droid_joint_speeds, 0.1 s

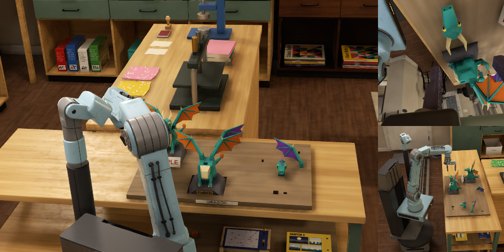R joints -75 10 -25 97 -51 105 -84, 339 266 140, 15 -40 -91, 97 25 5, 64. Torso joints 312. Base. Camera -963 -657 1073, 76 45 -47, 49 -87 -4

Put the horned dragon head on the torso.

[0.03, 0.08, 0.09, 0.27, 0.19, -0.43, 0.08, 0.11, 0.000, 0.000, 0.000, 0.00]
